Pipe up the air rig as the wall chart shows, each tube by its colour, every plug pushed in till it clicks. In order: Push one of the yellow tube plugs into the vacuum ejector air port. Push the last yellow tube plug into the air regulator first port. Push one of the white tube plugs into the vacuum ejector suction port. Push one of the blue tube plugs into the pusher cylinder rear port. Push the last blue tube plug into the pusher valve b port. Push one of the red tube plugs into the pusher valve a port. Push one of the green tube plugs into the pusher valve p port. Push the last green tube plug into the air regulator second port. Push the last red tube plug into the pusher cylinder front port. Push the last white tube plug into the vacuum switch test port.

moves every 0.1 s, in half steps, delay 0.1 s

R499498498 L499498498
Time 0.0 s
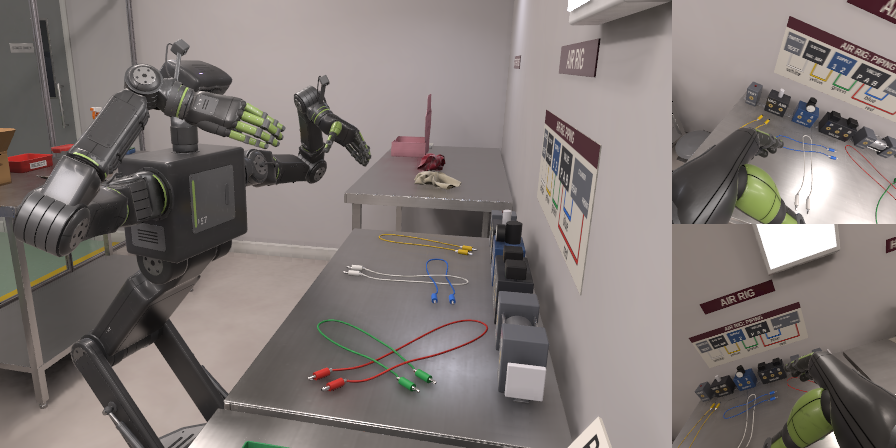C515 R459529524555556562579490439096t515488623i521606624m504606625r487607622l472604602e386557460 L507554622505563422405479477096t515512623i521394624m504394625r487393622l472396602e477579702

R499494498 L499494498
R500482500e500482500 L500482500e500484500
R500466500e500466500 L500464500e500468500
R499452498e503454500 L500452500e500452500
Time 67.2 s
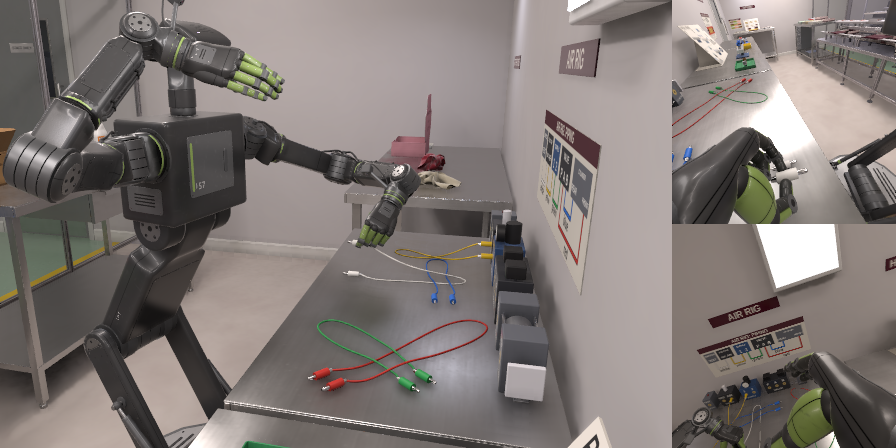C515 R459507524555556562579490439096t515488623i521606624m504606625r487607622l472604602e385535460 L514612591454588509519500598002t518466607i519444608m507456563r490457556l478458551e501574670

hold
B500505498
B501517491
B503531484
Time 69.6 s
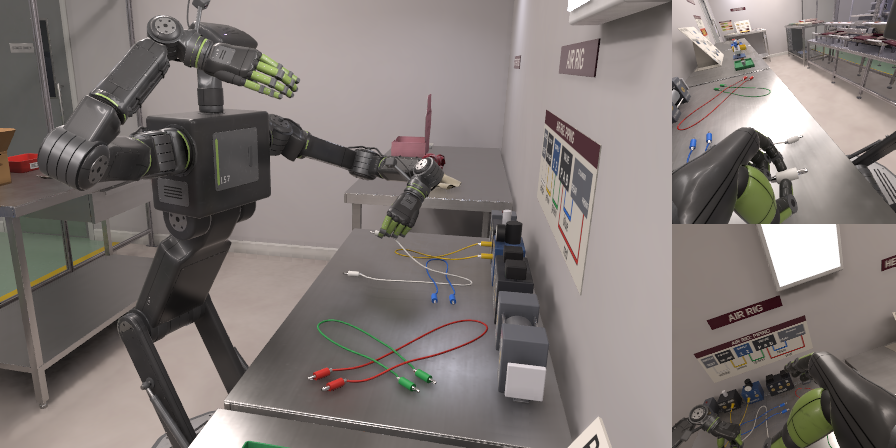C515 R466507539560556557573490433096t515488623i521606624m504606625r487607622l472604602e387535481 L531609603454588511524500597002t518466607i519444608m507456563r490457556l478458551e520572682

L528496518507456499500
L530498519506454500500
L530498516506454500500
L529500515507454502500
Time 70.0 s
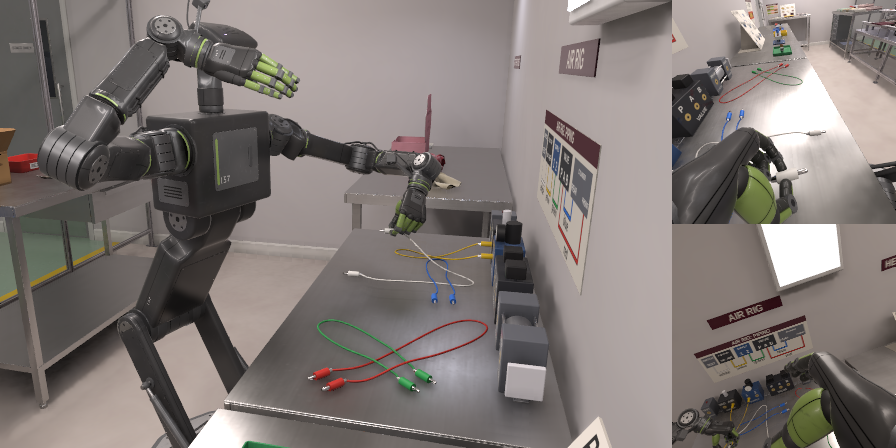C515 R466507539560556557573490433096t515488623i521606624m504606625r487607622l472604602e387535481 L538609607453588501492495600002t518466607i519444608m507456563r490457556l478458551e517569690

L529500515507454502500
L526498515507452502500
L526500515507454502500
L526500515507454502500
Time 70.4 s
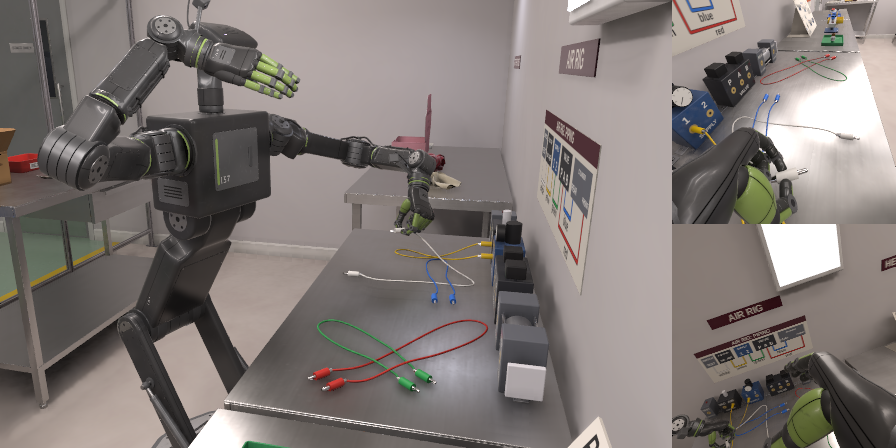C515 R466507539560556557573490433096t515488623i521606624m504606625r487607622l472604602e387535481 L544609610453588489458489590002t518466607i519444608m507456563r490457556l478458551e514566698

L525500513505454503500
L525502513507454505500
L523502515507454505500
L522500513505454506500
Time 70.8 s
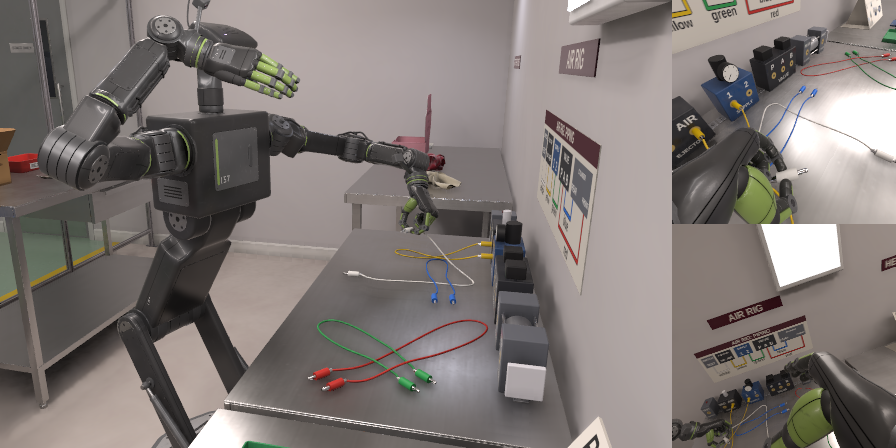C515 R466507539560556557573490433096t515488623i521606624m504606625r487607622l472604602e387535481 L550609612457587477430484570002t518466607i519444608m507456563r490457556l478458551e511563702

L523500512505454506500
L523502512505452506500
L523502512502452506500e498490504
L523502512502454506500e500490503
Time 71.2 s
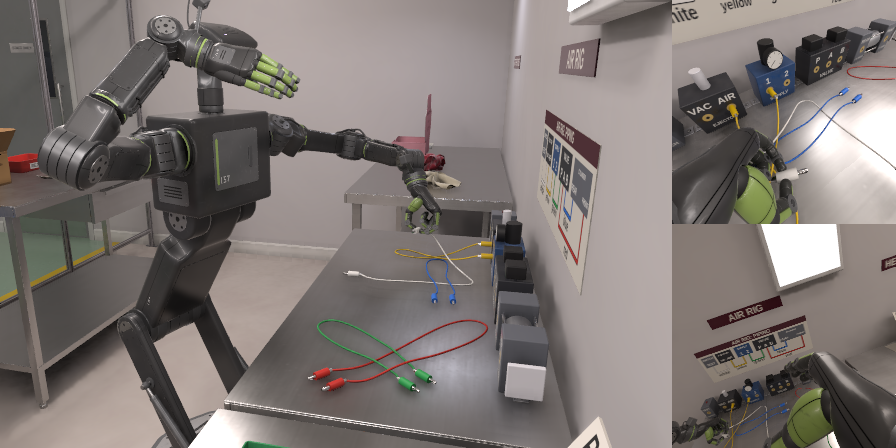C515 R466507539560556557573490433096t515488623i521606624m504606625r487607622l472604602e387535481 L556610615464587466411479541002t518466607i519444608m507456563r490457556l478458551e509561704

L523500512502454506500
L523502512501452507500
L523502512501454507500
L522502510501454507500
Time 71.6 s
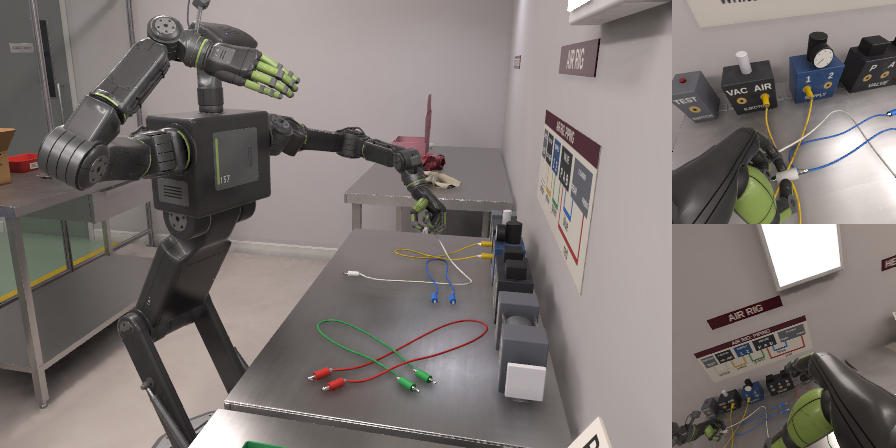C515 R466507539560556557573490433096t515488623i521606624m504606625r487607622l472604602e387535481 L562611617473586456404474507002t518466607i519444608m507456563r490457556l478458551e510560705

L522502510499452508500
L522502510499452508500
L523502512501454507500
L523502509498454507500
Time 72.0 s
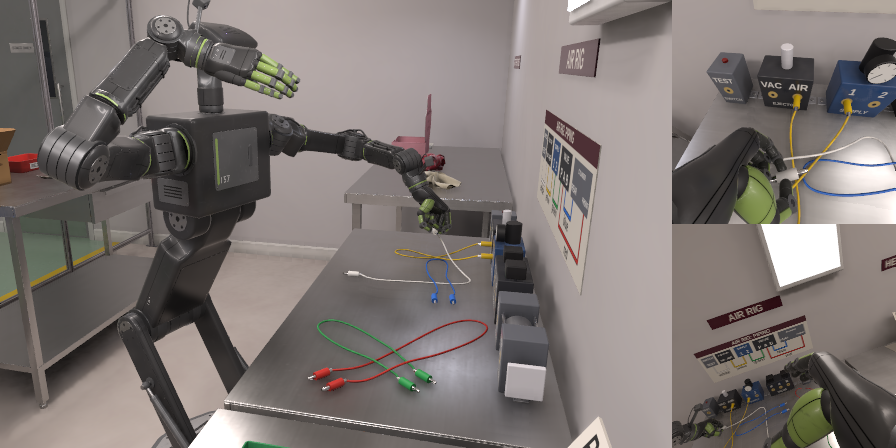C515 R466507539560556557573490433096t515488623i521606624m504606625r487607622l472604602e387535481 L568612619486584448409468474002t518466607i519444608m507456563r490457556l478458551e511562703

L523502509497454505500
L523504509497454505500
L526504509497454505500
L526504506495454507500
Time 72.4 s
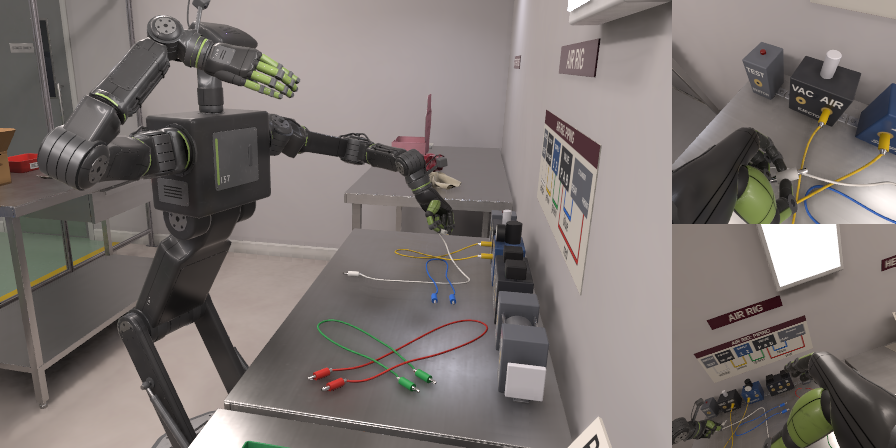C515 R466507539560556557573490433096t515488623i521606624m504606625r487607622l472604602e387535481 L574613621501583444425464445002t518466607i519444608m507456563r490457556l478458551e513564699

L526502506495452507500
L528504508497452505500e518508469
L526506506495454504500
L528504505494454502500
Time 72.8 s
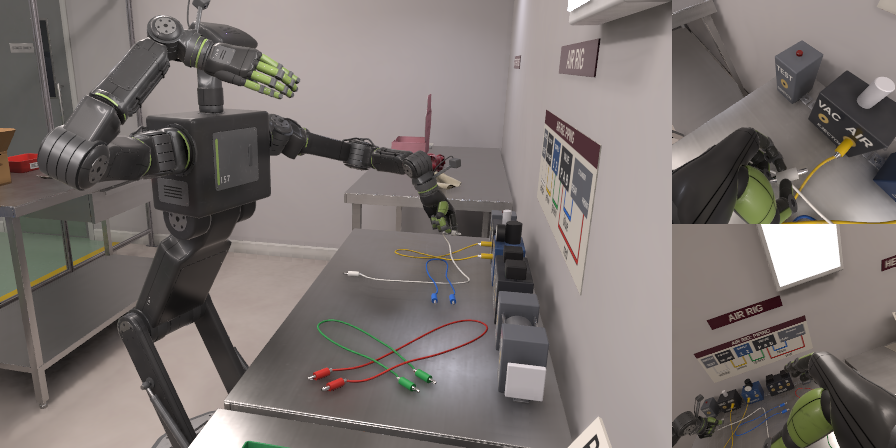C515 R466507539560556557573490433096t515488623i521606624m504606625r487607622l472604602e387535481 L581614623517581444450458424002t518466607i519444608m507456563r490457556l478458551e517567692

L530504504494456502500
L531506502495464504500
L534508500497472503500
L536508498497484500500
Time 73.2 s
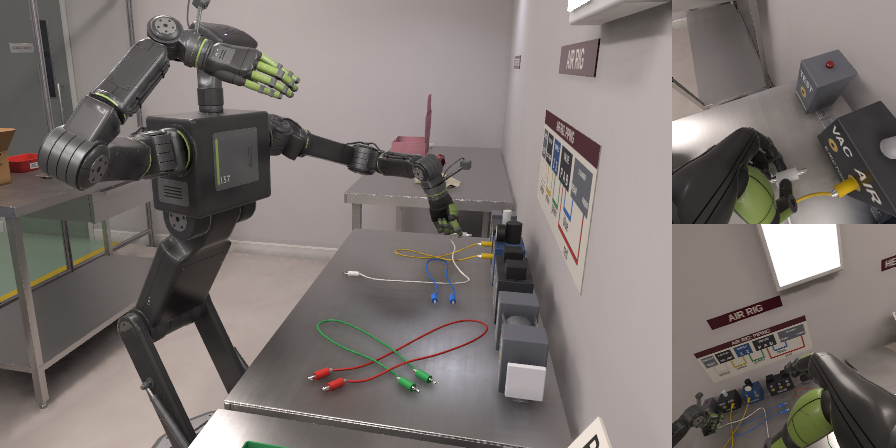C515 R466507539560556557573490433096t515488623i521606624m504606625r487607622l472604602e387535481 L588615624533579449477454414002t518466607i519444608m507456563r490457556l478458551e520570685

L531506497
L520502499
L506498500
hold
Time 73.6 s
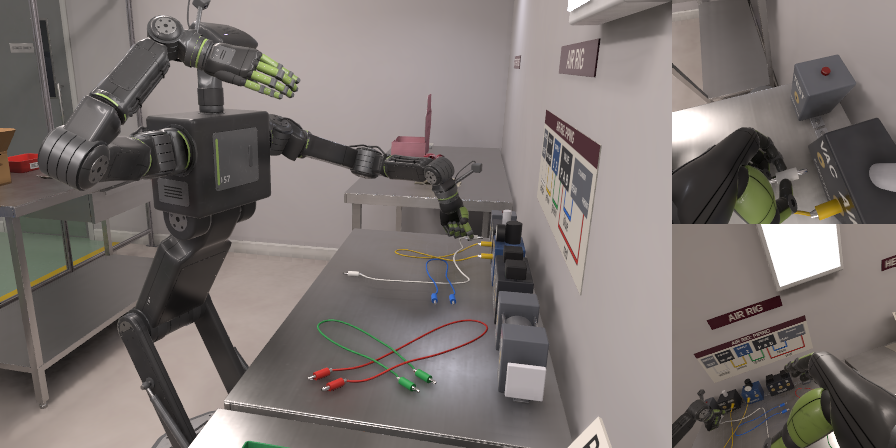C515 R466507539560556557573490433096t515488623i521606624m504606625r487607622l472604602e387535481 L595617623536579450483453413002t518466607i519444608m507456563r490457556l478458551e522571680

hold
hold
hold
L506498500501498504500
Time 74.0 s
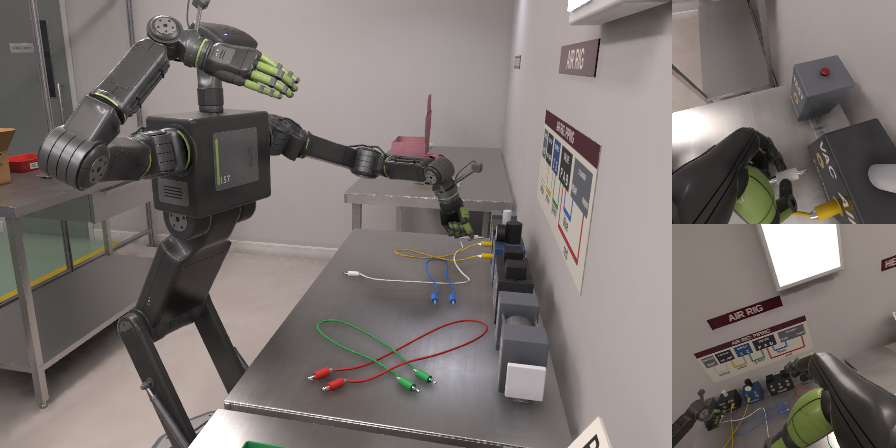C515 R466507539560556557573490433096t515488623i521606624m504606625r487607622l472604602e387535481 L595617623536579450483453413002t518466607i519444608m507456563r490457556l478458551e522571680

L514500501501496507500
L518500500501496507500
L517498501502496506500
L513498500
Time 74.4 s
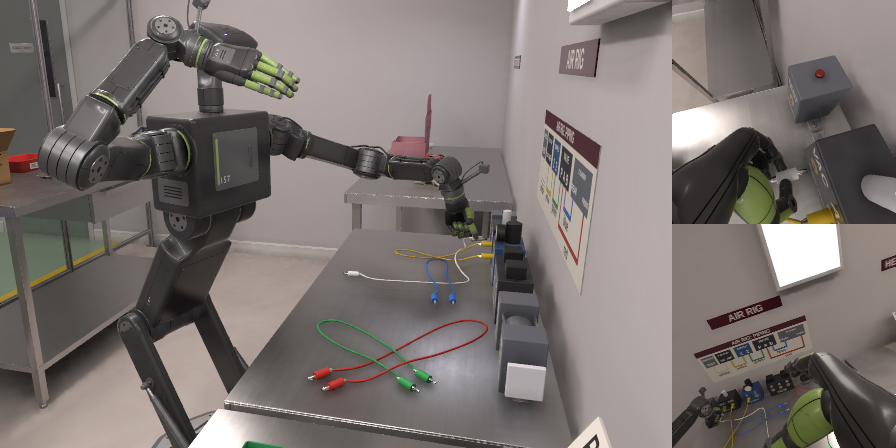C515 R466507539560556557573490433096t515488623i521606624m504606625r487607622l472604602e387535481 L599618623534581452487453413002t518466607i519444608m507456563r490457556l478458551e523571676

L509498498
L507496499
L507496499
L509498498
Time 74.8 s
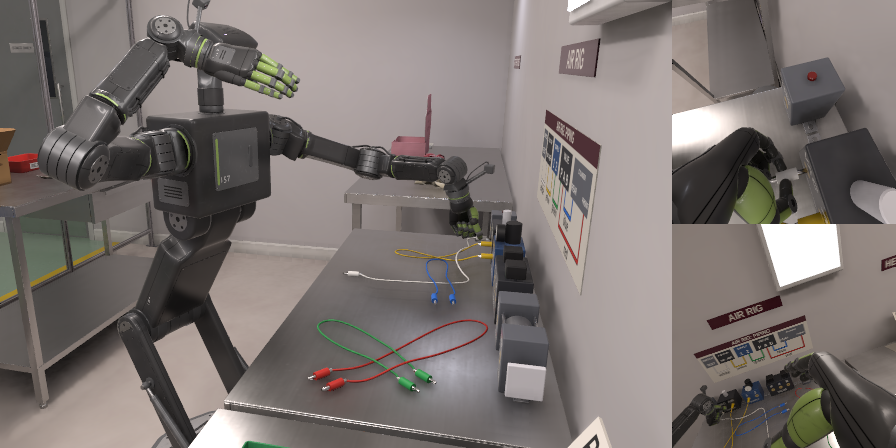C515 R466507539560556557573490433096t515488623i521606624m504606625r487607622l472604602e387535481 L601618623533581453488454412002t518466607i519444608m507456563r490457556l478458551e524571673

L512498495
L513496494t502488494i502511494m500499500
L515496493t503487493i503513493
L515496493500500500500t503485491i502515491
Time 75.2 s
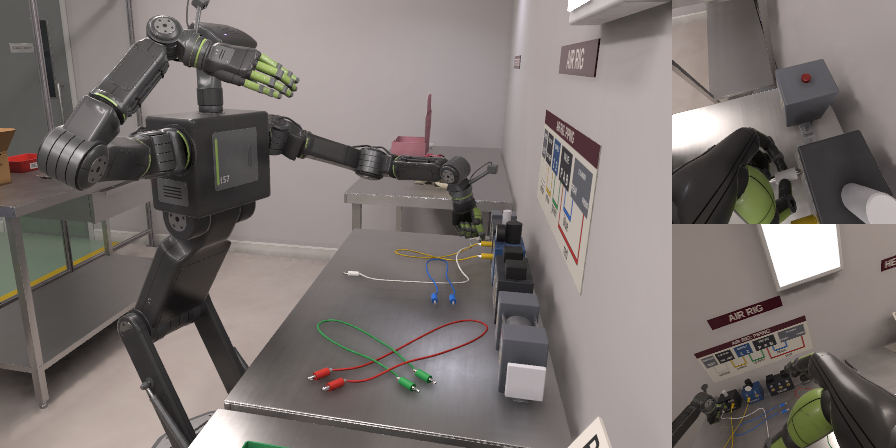C515 R466507539560556557573490433096t515488623i521606624m504606625r487607622l472604602e387535481 L603618623533582453489454412002t517466606i520443608m507455563r490457556l478458551e525570670

L516496491t504483491i503517490
L518496490t504481489i504519488
L518496490t505480488i504520487
L515498490
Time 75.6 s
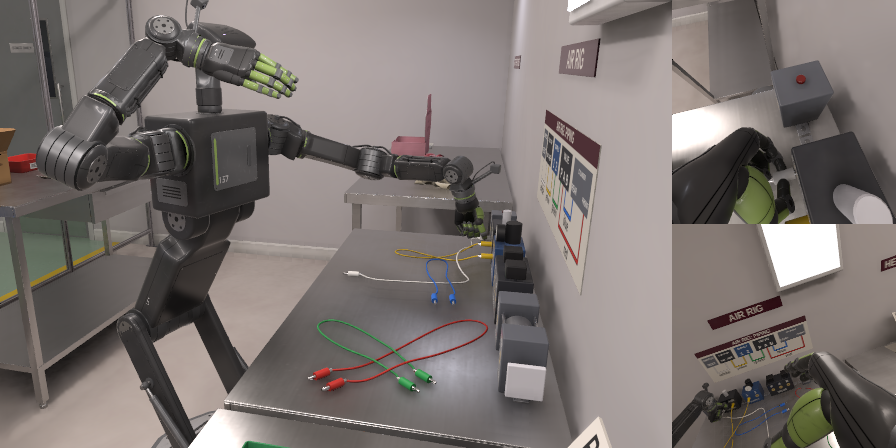C515 R465507539560556557573490433096t515488623i521606624m504606625r487607622l472604602e387535481 L605617622533582453489454412001t515465606i519443608m507455563r490457556l478458551e525570667

L509496489t505480488
L509498489
L509500492
L505500496
L500498497
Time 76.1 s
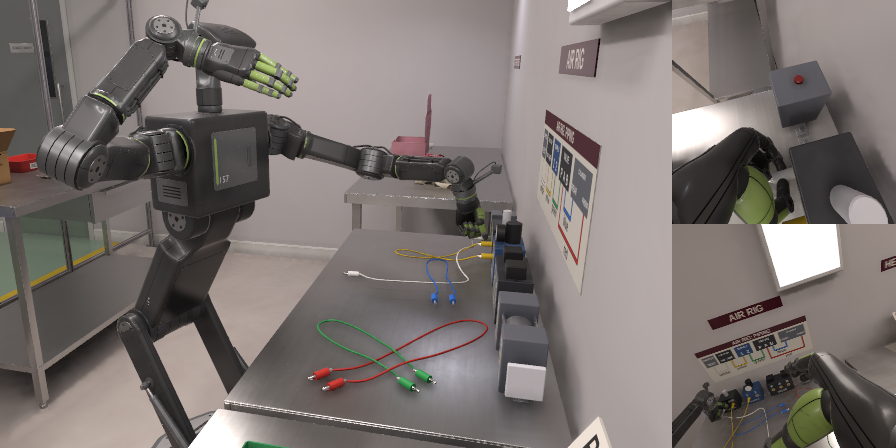C515 R465507539560556557573490433096t515488623i521606624m504606625r487607622l472604602e387535481 L605617622533582453489454412001t515465605i519443608m507455563r490457556l478458551e526570666

L497500500
L494500502
hold
hold
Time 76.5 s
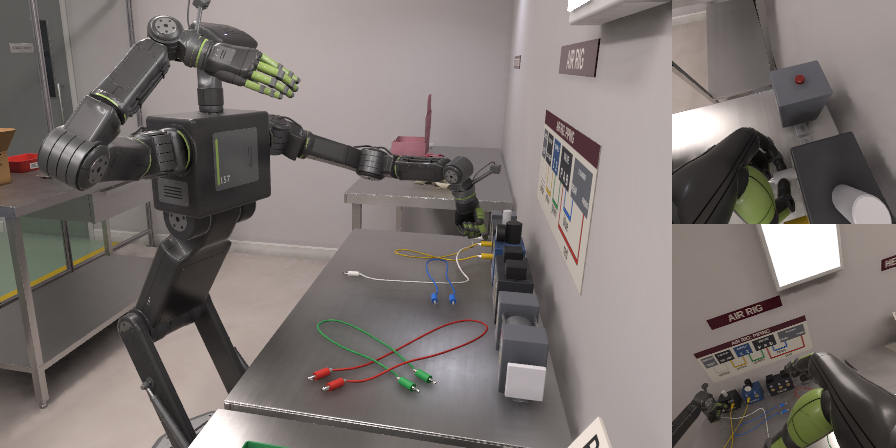C515 R466507539560556557573490433096t515488623i521606624m504606625r487607622l472604602e387535481 L605617622533582453489454412001t516465606i519443608m507455563r490457556l478458551e525570668

hold
L497500500t502489494i502511494
L500500500t499500500i500501500
L500500500t500502500i499498500
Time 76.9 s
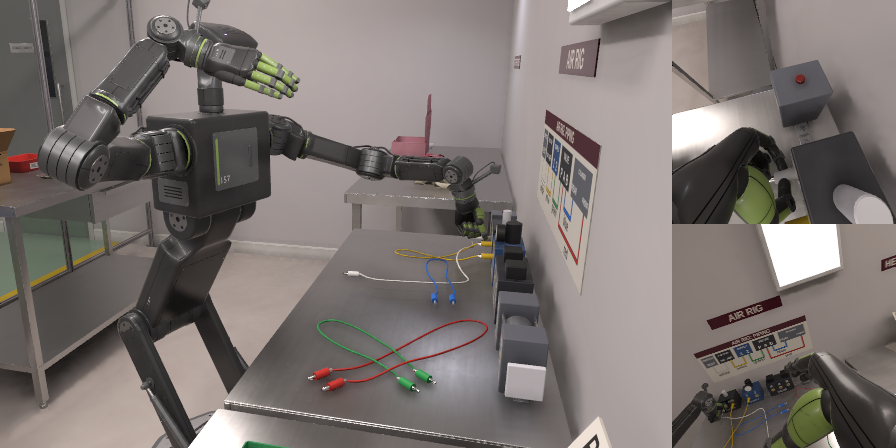C515 R466507539560556557573490433096t515488623i521606624m504606625r487607622l472604602e387535481 L604617622533582453489454412002t517465606i521443608m507455563r490457556l478458551e525570668

Lt500504500i498496499
L498500501t500508501i498491499m500501503r500501502l500501501
L497494503t500509502i498491500m500501507r500503503l501503503
L492480507t501504500i499495500m500502507r500502506l500501504
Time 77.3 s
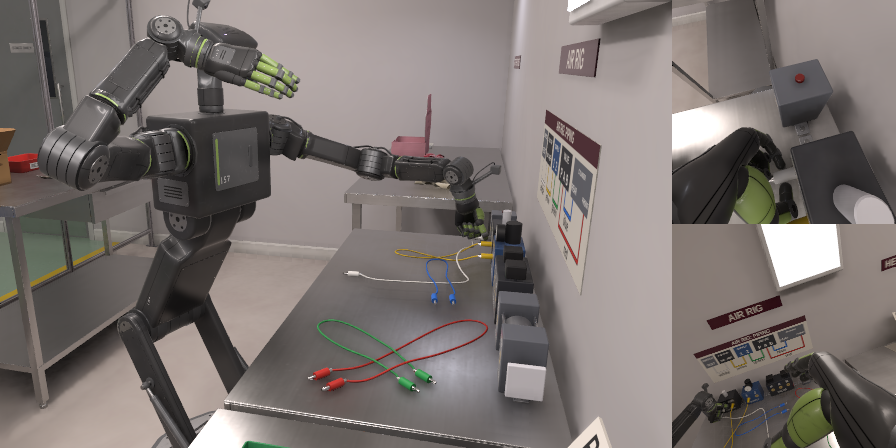C515 R466507539560556557573490433096t515488623i521606624m504606625r487607622l472604602e387535481 L605618622533582453489454412012t516472607i518436608m507456565r490458557l478459552e525570668

L487468509t501499499m500500506l500501503
L476454512i500501500m500500504r500500503l500499504e499480527
L463446516m500500503r500500502
L449442515r500500502
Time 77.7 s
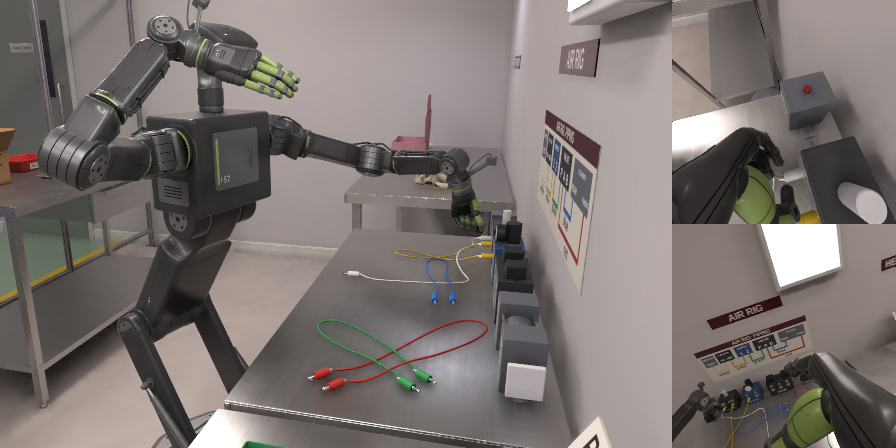C515 R466507539560556557573490433096t515488623i521606624m504606625r487607622l472604602e387535481 L601610624533582453489454412014t517473606i518433608m507456573r490460563l478460557e525568672

L442446513r500500502l500500501
L444454511r500500502
L451466508r500500502
L471482503l501501502
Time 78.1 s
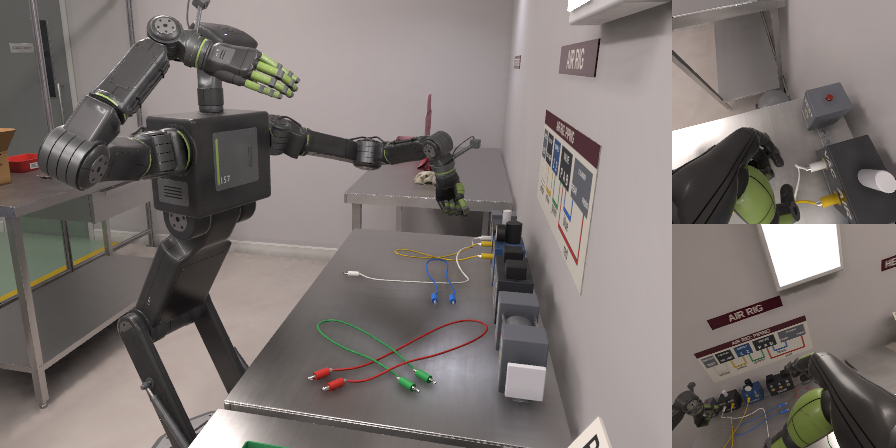C515 R466507539560556557573490433096t515488623i521606624m504606625r487607622l472604602e387535481 L590600626534581453489454412013t517473606i518433608m507457574r490460565l478460558e523565682

L489494502
hold
Lm500500501
hold
